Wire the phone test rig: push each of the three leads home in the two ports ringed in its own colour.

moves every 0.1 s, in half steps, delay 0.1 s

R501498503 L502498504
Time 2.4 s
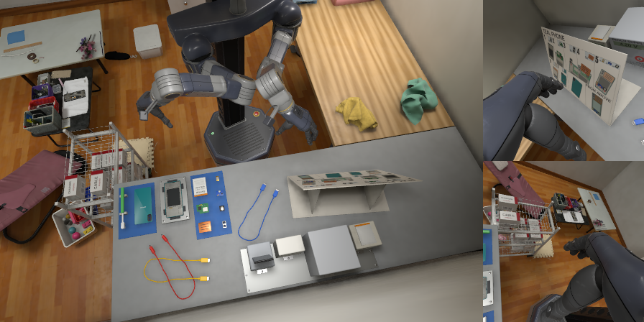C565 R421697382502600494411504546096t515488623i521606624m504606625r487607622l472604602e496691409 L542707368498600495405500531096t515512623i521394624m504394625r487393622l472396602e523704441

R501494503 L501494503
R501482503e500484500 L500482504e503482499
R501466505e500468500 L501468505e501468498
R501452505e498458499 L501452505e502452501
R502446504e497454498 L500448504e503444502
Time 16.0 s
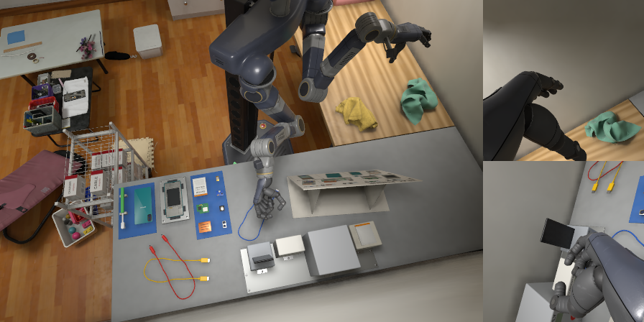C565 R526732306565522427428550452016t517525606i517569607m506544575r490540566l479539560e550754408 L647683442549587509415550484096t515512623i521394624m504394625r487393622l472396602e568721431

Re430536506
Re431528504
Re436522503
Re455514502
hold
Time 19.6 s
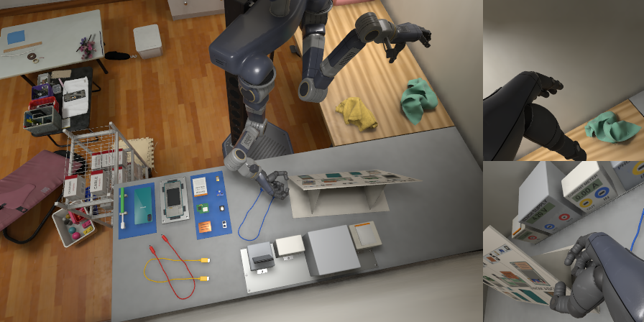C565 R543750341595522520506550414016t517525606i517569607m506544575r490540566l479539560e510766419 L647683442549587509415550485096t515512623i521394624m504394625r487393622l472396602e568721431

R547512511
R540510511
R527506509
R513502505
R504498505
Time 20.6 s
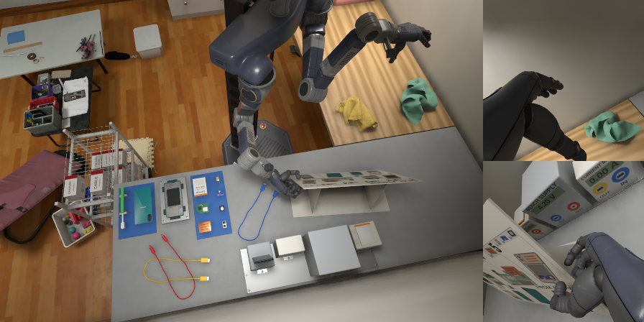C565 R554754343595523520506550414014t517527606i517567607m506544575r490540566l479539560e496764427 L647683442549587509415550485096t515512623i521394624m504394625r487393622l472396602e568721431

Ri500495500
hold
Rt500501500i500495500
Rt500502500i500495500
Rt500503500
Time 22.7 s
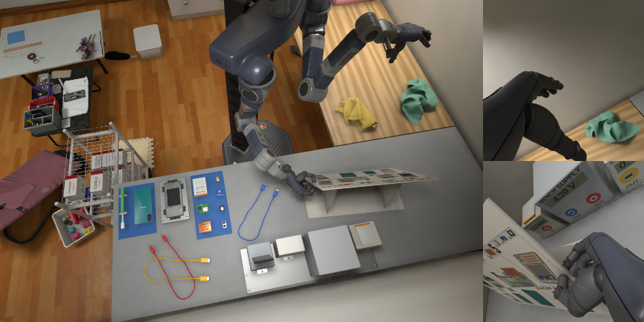C565 R572754342595522520507550414000t518537605i519551607m506544567r490540559l479540554e500765422 L647683442549587509415550485096t515512623i521394624m504394625r487393622l472396602e568721431

R580498505
R581498507
R580498509m500501498r499501499l500501499
R580498509
R580498509
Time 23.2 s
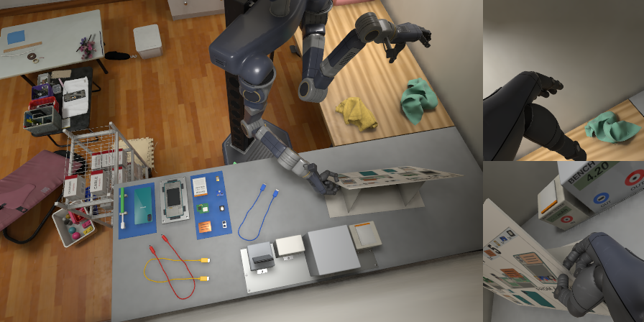C565 R594754343595523520507550414000t518537605i519551607m507544564r490541557l479540552e509766417 L647683442549587509415550485096t515512623i521394624m504394625r487393622l472396602e568721431

R578498508r500501499l500501499
R580498509
R580498509
R578498508e560490495
R577498507e559486497
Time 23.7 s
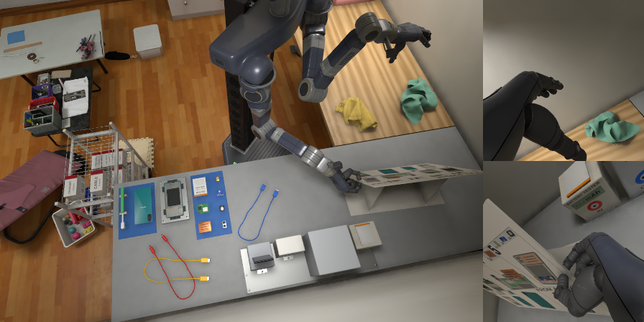C565 R616754345595523520506550414000t518537605i519551607m507545563r490542556l478541551e522765413 L647683442549587509415550485096t515512623i521394624m504394625r487393622l472396602e568721431

R573498510
R561498507
R545498505
R530498504
R519498504
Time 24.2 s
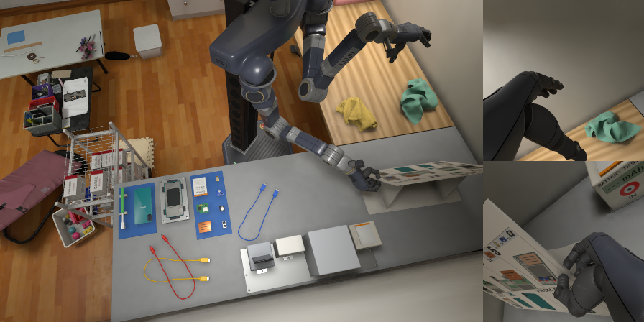C565 R634754346595523520506550414000t518537605i519551608m507545563r490542556l478541551e534762412 L648683442549587509415550484096t515512623i521394624m504394625r487393622l472396602e568721431

R508498502
R502498504
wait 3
Rt501509496i502490493r500501500
R498498499
hold
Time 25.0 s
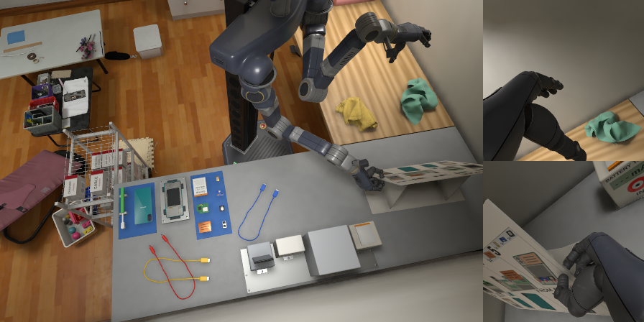C565 R637754346595523520506550414000t518537605i519551608m507545563r490542556l478541551e536761412 L647683442549587509415550484096t515512623i521394624m504394625r487393622l472396602e568721431

hold
hold
R496498502t501504498i501495497
R495498501t500499500i500499500
Rt500498500i500502500
Rt500497500i499503500
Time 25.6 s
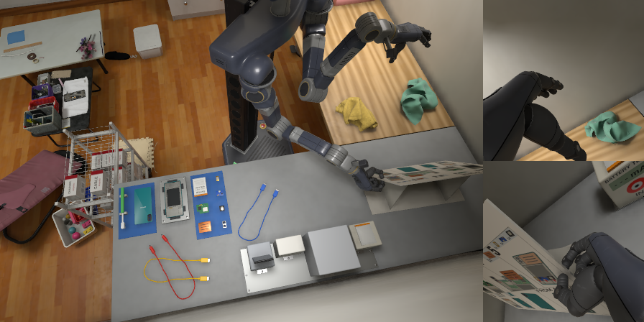C565 R636754346595523520506550414000t518537606i520551608m507545563r490543556l478541551e536761412 L648683442549587509415550484096t515512623i521394624m504394625r487393622l472396602e568721431

R493496500t500496501i499504500
R487494499t500493501i499511500m500499503r500499502l500499501
R476492498t499488501i498515500m500499506r500499504l501498505
R465492496t499492501
R456490496498496503500t499496500m500500506r500499506l501498504
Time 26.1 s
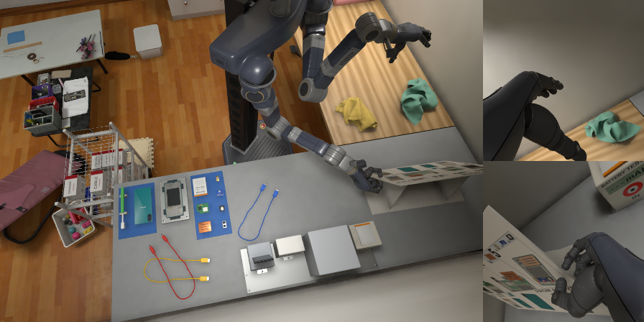C565 R634753345595523520506550414009t518529607i519562608m507544566r490542558l478540552e535761412 L648683442549587508415550484096t515512623i521394624m504394625r487393622l472396602e568721431

R450486494497492505500i499502500m500500506l500500504
R447486495493488508500r500499505
R445486499490482510500r500499503l500500503
R442486501488474514500r500500502
R436490503487470515500
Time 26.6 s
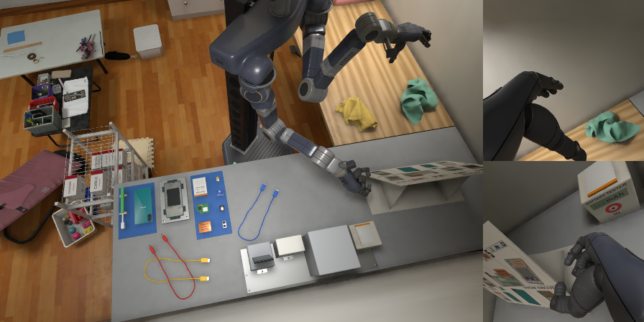C565 R620750344592529527511546412016t517525607i517569608m506544574r490540565l479539559e531763410 L647683442549587508415550484096t515512623i521394624m504394625r487393622l472396602e568721431

R429496499484470516500
R421500496482470515500
R415504495482470515500
R410508492480470514500
R406512490480470514500
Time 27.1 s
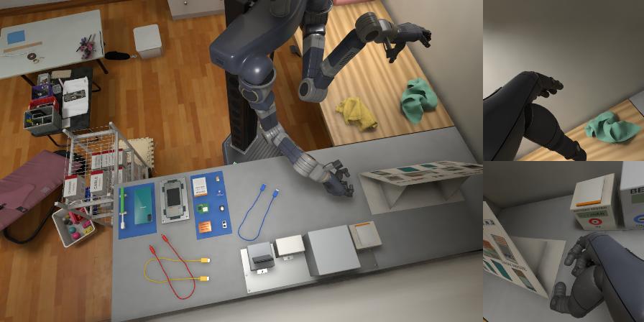C565 R599750344576547545530536411016t517525607i517569608m506544574r490541566l479539559e530762405 L647683442549587509415550485096t515512623i521394624m504394625r487393622l472396602e568721431

R404516491481470512500
R404518491480470511500
R403522488478468510500
R403524488479468509500
R405526489479470509500
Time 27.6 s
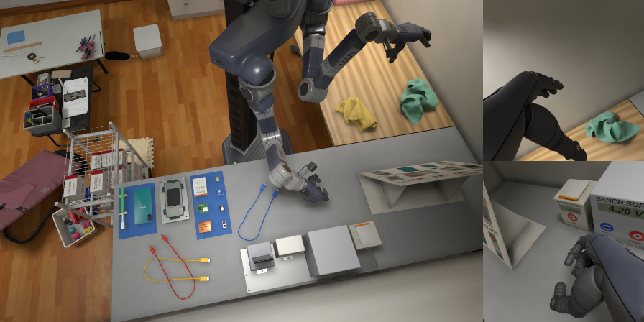C565 R572756340556564553551524417016t517525607i517569608m506544574r490541566l479539559e527762398 L647683442549587508415550485096t515512623i521394624m504394625r487393622l472396602e568721431

R411526490479472509500
R418524490480472507500e461502475
R420526491478472506500e435506481
R419530493478472506500e425506489
R425530494477472503500e432502493
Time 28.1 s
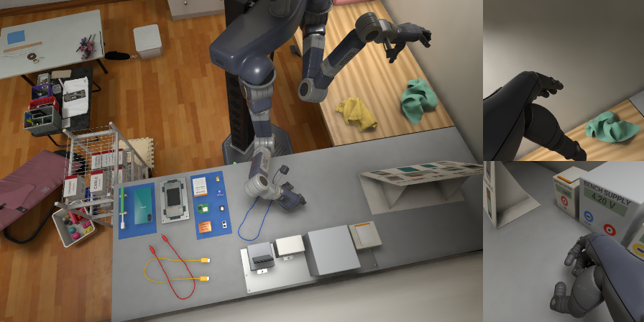C565 R548764337537577551570513430016t517525607i517569608m506544574r490541566l479539559e518762392 L647683442549587508415550485096t515512623i521394624m504394625r487393622l472396602e568721431

R431530495478472501500e443500495
R443528495478472501500e455500497
R454524496481476501500e467498497
R468516500486482501500e479498500
R481510501490488501500e488498500
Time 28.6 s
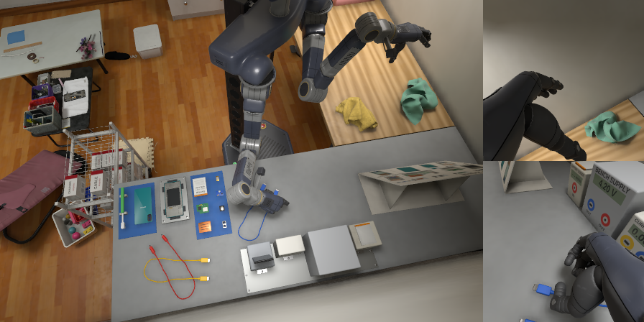C565 R530772335524587543586502449016t517525607i517569608m506544574r490541566l479539559e504762391 L647683442549587509415550485096t515512623i521394624m504394625r487393622l472396602e568721431

R490504501
hold
R501498503498500499500
hold
R501498503500500500500
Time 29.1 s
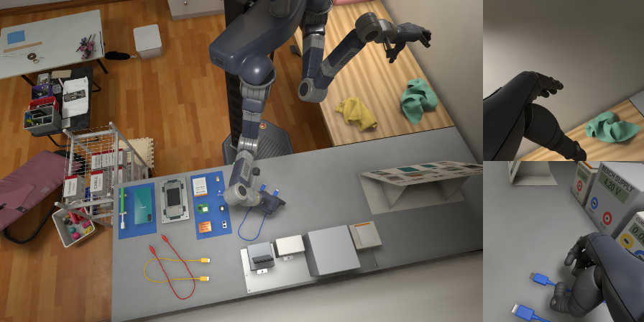C565 R527774334521589540589500454016t517525607i517569608m506544574r490541566l479539559e502762391 L647683442549587509415550484096t515512623i521394624m504394625r487393622l472396602e568721431

R501504505
R503512511500504500500
R508528518500506500500
R513542526500508500500
R515546527500508500500
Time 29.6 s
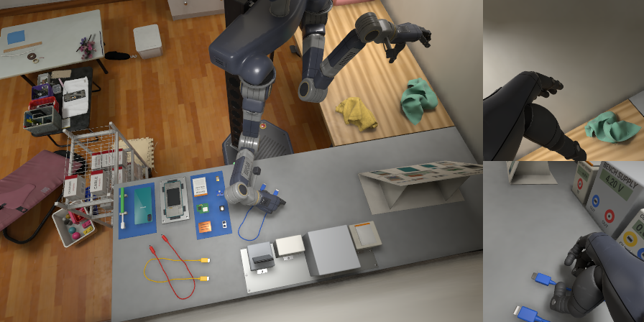C565 R528777336522589540588500452016t517525607i517569608m506544574r490541566l479539559e503763395 L647683442549587509415550485096t515512623i521394624m504394625r487393622l472396602e568721431

R510544522500506500500
R505538515500504500500
R501532505
R501522503
R499512502
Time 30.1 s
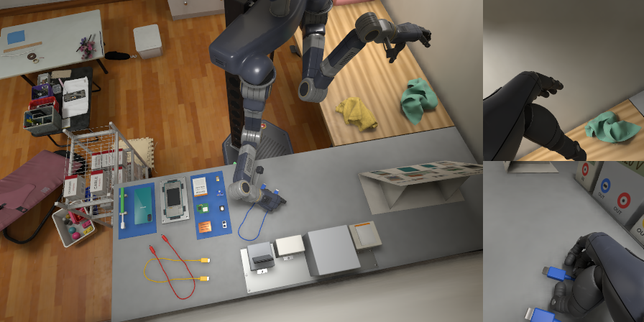C565 R531789341524589539585500448016t517525607i517569608m506544574r490541566l479539559e506765404 L647683442549587509415550484096t515512623i521394624m504394625r487393622l472396602e568721431

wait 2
R501502503
hold
Rt500501500i500498500
Rt500505500i500495500
hold
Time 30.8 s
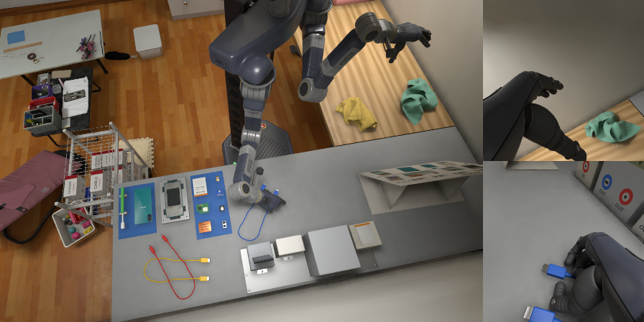C565 R531791340524589539585500448015t517525606i517568608m506544574r490541566l479539559e506765404 L647683442549587508415550484096t515512623i521394624m504394625r487393622l472396602e568721431

Ri501495500
Ri501495500
Rt500502500
Ri500495500
Rt499503500i500495500
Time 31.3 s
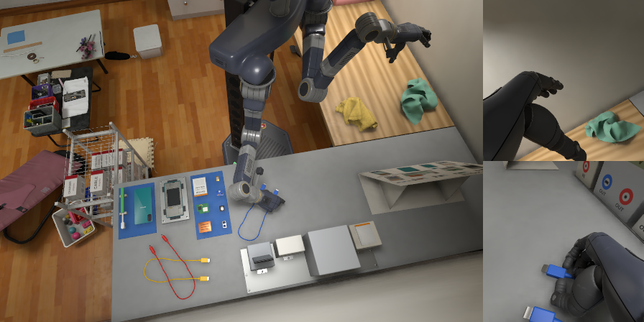C565 R531791340524589539585500448007t518530606i518561608m507544574r490541566l479539559e506765404 L647683442549587509415550485096t515512623i521394624m504394625r487393622l472396602e568721431

Rt499500500i500499500
Rt500507497i501495497m500500498r500500498l500501499
Rt501513494i502489493m500500497r500500497l501500497
Rt501515493i503486492m500500497
R499500502m500500497r500500497l501501497
Rt501516492i503484491m500500497r500500497l501500497
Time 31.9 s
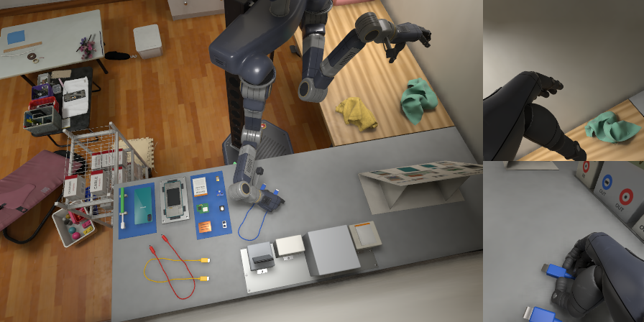C565 R531791341524589539585500448005t518532606i518560608m507544571r490541563l479539557e506765404 L647683442549587509415550484096t515512623i521394624m504394625r487393622l472396602e568721431

Rm500500497
Rm500500497r500500497l500500498
hold
Rm500500497r499500497l500501498
R501494503
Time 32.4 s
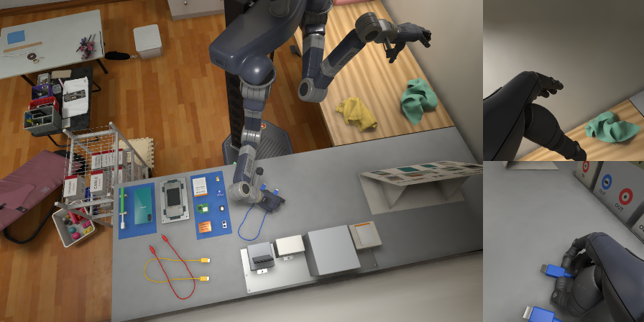C565 R531791340524589539585500448004t519532606i520560608m507544567r491540559l479540554e506765404 L647683442549587509415550485096t515512623i521394624m504394625r487393622l472396602e568721431

R501488503m500500497r499501498l500501498
R501474503500502500500t501513493i501486492
R501464503500506500500t500508496i500490495m500501498r500501498l500501499
R504462500500516500500t500506497i500492496r500501499
R507466500500526500500i500492495l500501499
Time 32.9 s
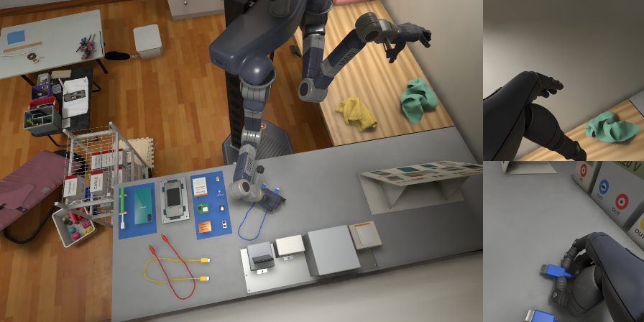C565 R531786340525589538584500446004t519532607i519560609m507544563r490541557l478541551e506765404 L647683442549587509415550485096t515512623i521394624m504394625r487393622l472396602e568721431

R510472499500532500500r500502499
R513478498500534500500
R518480497498536499500
R518482497500536500500
R520482498500536500500
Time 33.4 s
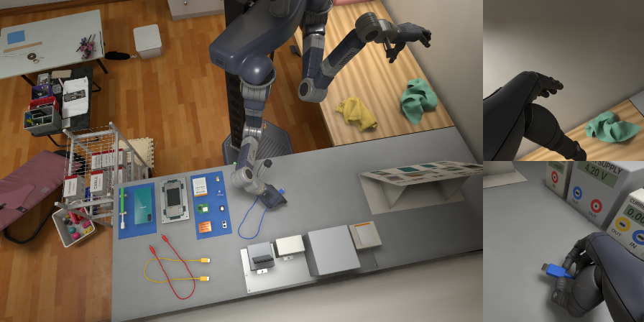C565 R535779339535589529565500424005t519532607i518560608m507545563r490543556l478542550e508766411 L647683442549587509415550484096t515512623i521394624m504394625r487393622l472396602e568721431

R522484499500536500500
R523486497500536500500
R524488495500536500500
R525488496500538500500
R527490497498538499500
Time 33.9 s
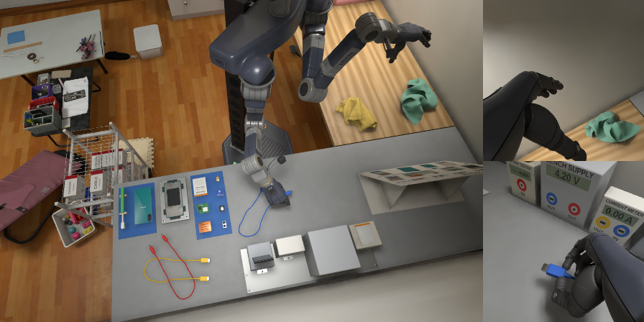C565 R541775337542589516535501406005t519532607i518560608m507545563r490543556l478542550e509766420 L647683442549587509415550484096t515512623i521394624m504394625r487393622l472396602e568721431

R528490495498536499500
R528492495500536500500
R530494496500536500500
R531494495500536500500
R532496493500538500500
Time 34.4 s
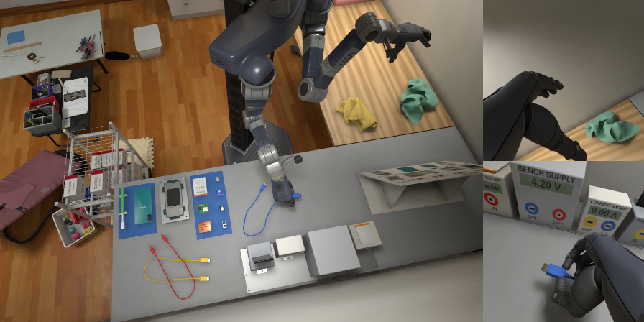C565 R549773334545589501501500400005t519532607i518560608m507545563r490543556l478542550e508765427 L647683442549587509415550485096t515512623i521394624m504394625r487393622l472396602e568721431

R530496492500538500500
R530498492498538499500
R530498492498536499500t499507496i502491495
R531500490500536500500t499506497
R531500490500538500500t499507496
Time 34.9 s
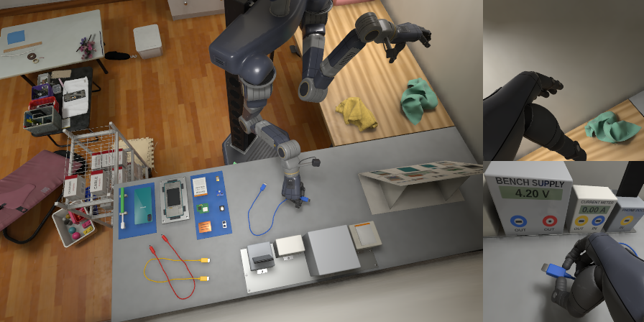C565 R558773331543589485467500406005t519532607i518560608m507545563r490543556l478542550e505765422 L647683442549587509415550485096t515512623i521394624m504394625r487393622l472396602e568721431

R532502488500538500500i502490495
R530502487501538498500t500508496i502489494
R530502487501536498500t500506497i501491495e520494421
R529504486500536500500t500507496i501490494
R527504485500538500500t501509495i502489493
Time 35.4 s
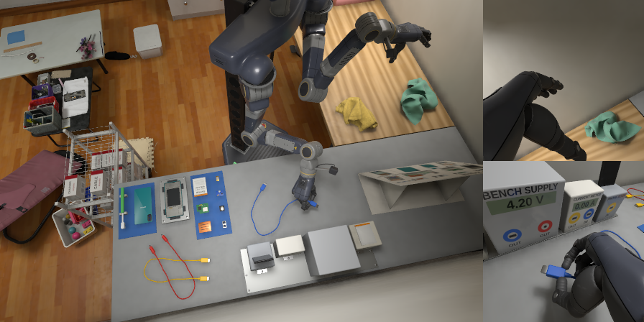C565 R566774327536589471437500423005t518532606i519560608m507545563r490543556l478542550e509765404 L647683442549587508415550485096t515512623i521394624m504394625r487393622l472396602e568721431

R530504485500536500500t501507497i502491495
R528504484500536500500t501507496i502490494
R526506483500536500500t500506497i500491495
R524506482500536500500i501491495
R523506481500536500500
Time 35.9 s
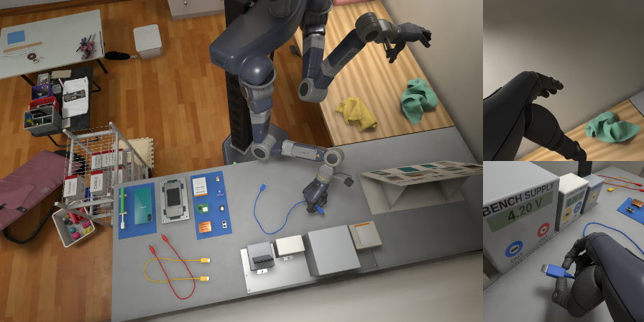C565 R574776321523589460414500449005t518532606i518560608m507545563r490543556l478542550e520760387 L647683442549587509415550485096t515512623i521394624m504394625r487393622l472396602e568721431

R521506480498536499500
R518506480498534499500
R515504486501526498500
R509502492501516498500
R504500498500508500500
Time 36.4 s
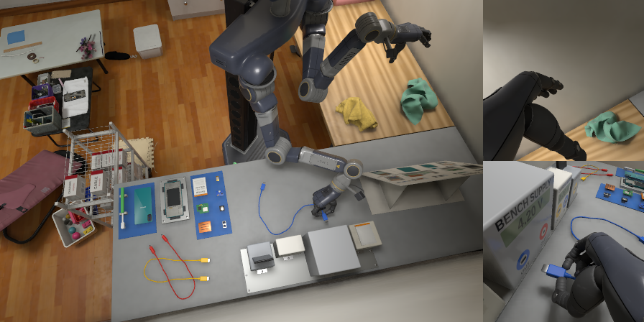C565 R579778315510589455402500478005t518532607i518560608m507545563r490543556l478542550e534753378 L648683442549587509415550485096t515512623i521394624m504394625r487393622l472396602e568721431

R500498500
hold
hold
R502500489500506504500
R503500479502510508500
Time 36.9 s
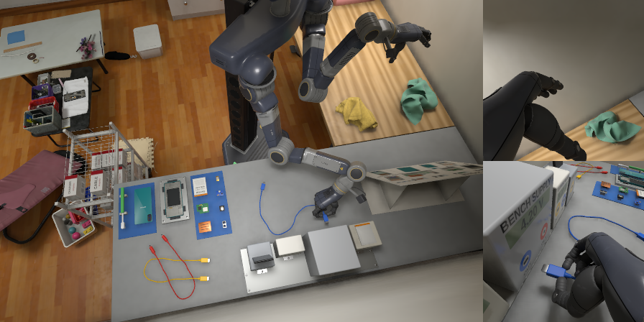C565 R579778315508589455402500482005t518532607i518560608m507545563r490543556l478542550e536751378 L647683442549587509415550484096t515512623i521394624m504394625r487393622l472396602e568721431

R505498475501508505500
R503498479
R502498485
R501498491
R500498496
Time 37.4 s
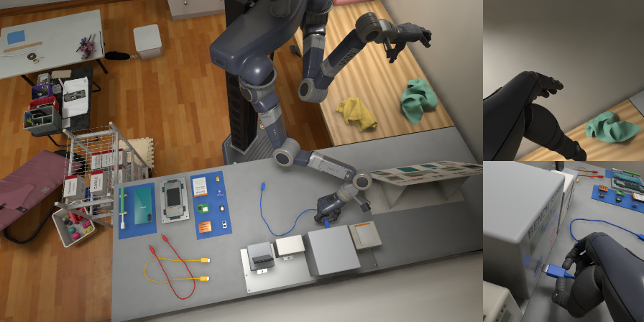C565 R580778308502589455401496487005t518532607i518560608m507545563r490543556l478542550e540747374 L648683442549587509415550485096t515512623i521394624m504394625r487393622l472396602e568721431

R502498497
R502498497
R500498496
R500498496t500507497i502490495
R501498494t501509496i502489494
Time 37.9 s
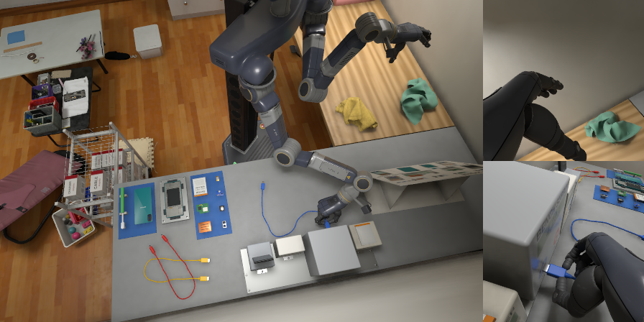C565 R580778307502589455401496487005t517532607i518560608m507545563r490543556l478542550e541746373 L647683442549587508415550484096t515512623i521394624m504394625r487393622l472396602e568721431

Rt501510495i502487493
Rt502512494i503486492
Rt502514493i503484491
Rt503515492i504483489
hold
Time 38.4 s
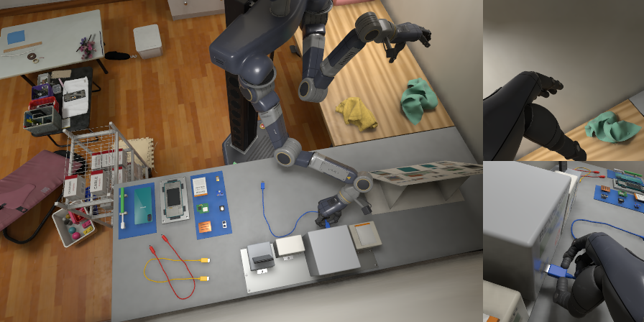C565 R580778306502589455401496488004t517533606i522560608m507545563r490543556l478542550e541745373 L647683442549587508415550484096t515512623i521394624m504394625r487393622l472396602e568721431

Ri501483489
hold
hold
hold
hold
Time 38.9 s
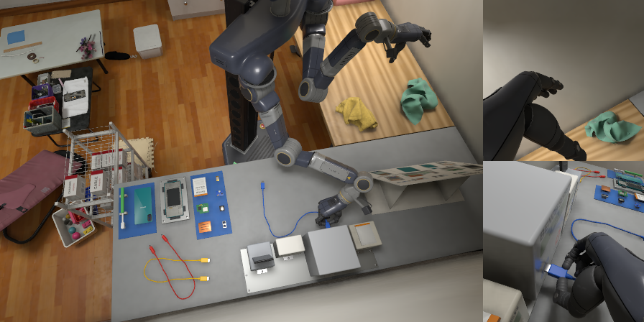C565 R581778306502589455401496487005t517532607i518560608m507545563r490543556l478542550e541745373 L648683442549587509415550484096t515512623i521394624m504394625r487393622l472396602e568721431

hold
R500496496t504522486i505478484
R501496491t504523485i505477483
R502498489t505525484i506476482
R504498489
R503496488
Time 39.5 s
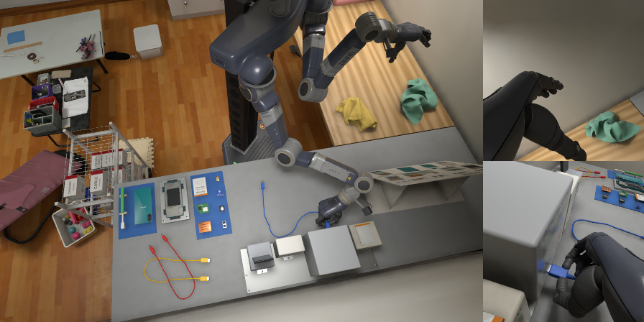C565 R581778306502589455401496487005t517532607i518559608m507545563r490543556l478542550e542744372 L647683442549587508415550484096t515512623i521394624m504394625r487393622l472396602e568721431

R501496487
R501496487
R503496486
R502496485
hold
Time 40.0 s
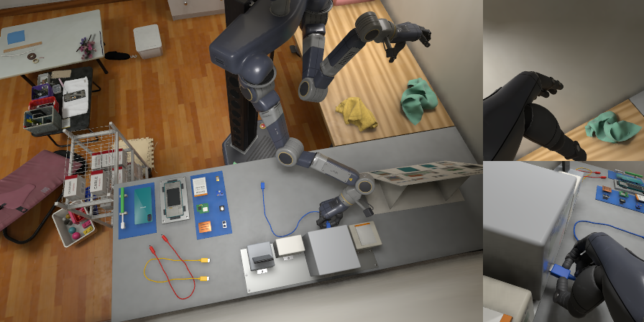C565 R581779305502590455401496487004t517533607i518559608m507545563r490543556l478542550e543743372 L647683442549587508415550484096t515512623i521394624m504394625r487393622l472396602e568721431

R503496488
hold
R501494494
R498494499
R499496502
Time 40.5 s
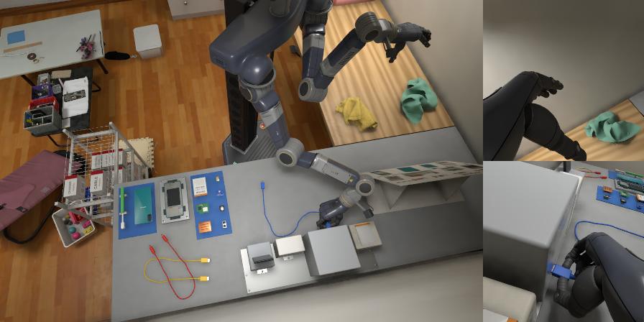C565 R581779304502589455401496488004t516533607i518559608m507545563r490543556l478542550e543743372 L647683442549587508415550484096t515512623i521394624m504394625r487393622l472396602e568721431

R497496505
hold
hold
hold
hold
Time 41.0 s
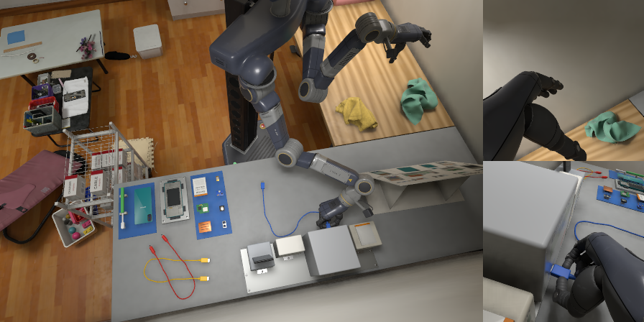C565 R581779304502589455401496487004t517533607i518559608m507545563r490543556l478542550e542744372 L648683442549587509415550485096t515512623i521394624m504394625r487393622l472396602e568721431

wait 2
R499496506t504521488i505480487
R498496508t501508496i501492496
Rt500499500i500501500
R498496508t500498500i500502500
R495498518501502498500t500496501i500503500
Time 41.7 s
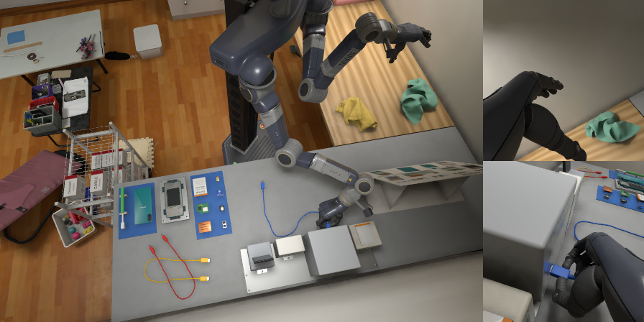C565 R581778304502589455401496487005t518532607i518559609m507545563r490543556l478542550e542744372 L647683441549587509415550485096t515512623i521394624m504394625r487393622l472396602e568721431

R493498528500502496500t500496500i500504500
R495500525499502495500t499496500i499503499
R496502516499504495500t499499499i499503499m500499504r500499502l500499501e491506499
R498500508t500501499m500498507r500498506l501498505e496500495
Ri500501500m500499509r500498505l500498504
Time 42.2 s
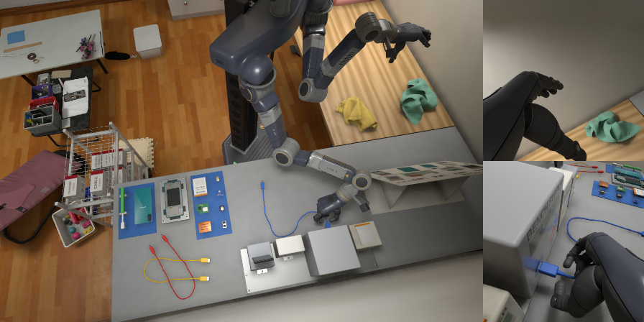C565 R580779309505589454401500489012t517527607i518564608m507545563r490543556l478542551e540747374 L647683442549587508415550484096t515512623i521394624m504394625r487393622l472396602e568721431

Rr500497505l501498506
Rm500501504r500498504
Rm500500503l501500504
Rr500500502l500500502
Rt500505500i501495500r500501502l500500502
